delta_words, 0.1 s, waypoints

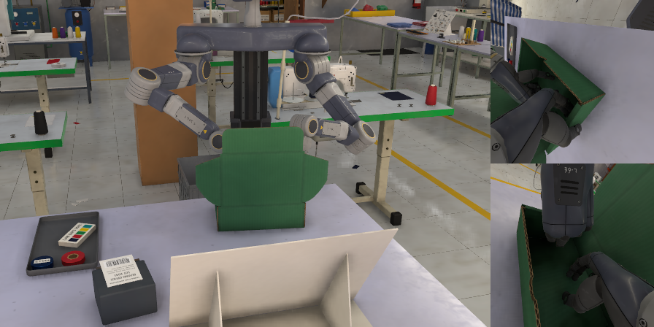R 30 715 1425, 0 100 0, 78 0 -63, 29, tips 15 25 124, 24 68 125, 7 69 125, -10 40 66, -21 39 60. L 155 692 1446, 38 81 -44, 92 -40 7, 7, tips 17 -32 123, 23 -55 125, 7 -53 124, -10 -40 59, -21 -40 53. Base. Camera 732, 0 36 93, 100 0 0

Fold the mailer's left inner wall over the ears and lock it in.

R left 2 down 10 away 2 tipaway 0 close 11t501508499i499495499m499496499r500500497l501500497 L right 1 away 1 tipright 1 close 7t499479492i498513495m498512494r500499499l500500499 B500500500
